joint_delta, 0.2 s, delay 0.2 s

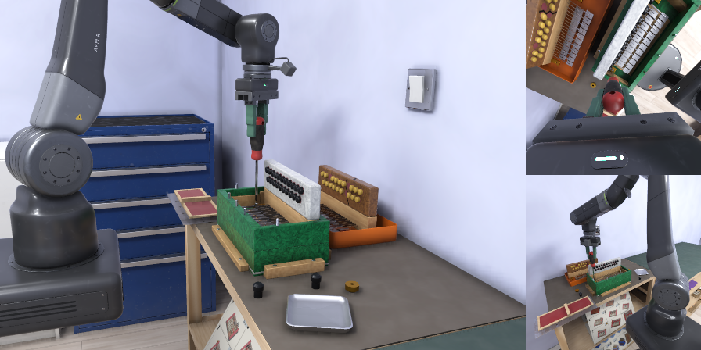R joints -25 24 86 0 71 77, 495 133 238, -1 0 -100, -79 -61 0, 31. Torso joints 487. Base. Camera 161 -893 387, 32 92 -23, 95 -32 1

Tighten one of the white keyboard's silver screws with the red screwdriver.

R503500501501500004491
